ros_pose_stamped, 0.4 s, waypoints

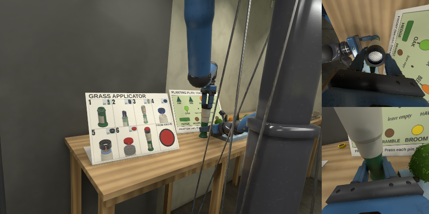R 487 -54 51, 84 45 -31, 47 -88 0, 41. L 488 -53 201, 0 -1 -100, 99 15 0, 56. Base. Camera -559 440 372, 96 -19 -18, -18 -98 7
right_pose: {position: {x: 0.4875, y: -0.0538, z: 0.0513}, orientation: {x: -0.784, y: -0.197, z: -0.571, w: 0.140}}
right_gripper: {position: 0.0410}
left_pose: {position: {x: 0.4882, y: -0.0527, z: 0.2015}, orientation: {x: 0.652, y: 0.759, z: -0.004, w: 0.002}}
left_gripper: {position: 0.0563}
base: {forward: 0.0000, left: 0.0000, turn_left: 0.000}

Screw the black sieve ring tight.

right_pose: {position: {x: 0.4872, y: -0.0537, z: 0.0511}, orientation: {x: -0.784, y: -0.198, z: -0.571, w: 0.139}}
right_gripper: {position: 0.0313}
left_pose: {position: {x: 0.4890, y: -0.0526, z: 0.2011}, orientation: {x: 0.775, y: 0.633, z: 0.001, w: 0.001}}
left_gripper: {position: 0.0467}
base: {forward: 0.0001, left: 0.0001, turn_left: 0.000}
